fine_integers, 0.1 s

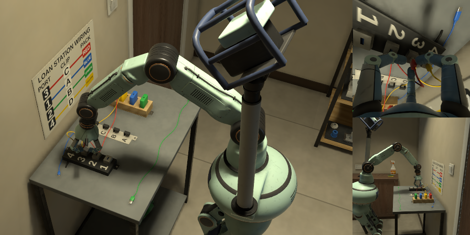R 569 126 50, 13 0 -99, 99 -4 13, 23, tips 0 -20 133, 17 10 132, -17 10 133. Base. Camera -129 1140 1435, 22 -67 -70, -93 -36 5
56868,12643,5043,21993,21041,1480,2316,0,-1956,13274,1717,985,13248,-1668,986,13260,0,0,0

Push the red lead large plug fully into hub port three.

56892,12609,5153,22019,21157,1364,2358,0,-1977,13280,1782,1052,13232,-1662,994,13306,2,-4,0
